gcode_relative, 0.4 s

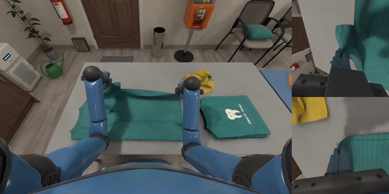R 554 -218 850, 39 0 -92, -92 0 -39, 4. L 596 239 917, 52 0 -86, -84 20 -51, 4. Base. Head 0 56. Camera 102 0 1488, 56 0 -83, 0 -100 0

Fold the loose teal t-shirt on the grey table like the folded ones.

T1 G91 G1 X-14.4 Y0.1 Z1.8 A0.0 B-4.3 C0.0 S1.5
T2 G91 G1 X-39.1 Y0.2 Z7.0 A-4.8 B-6.4 C6.0 S2.0
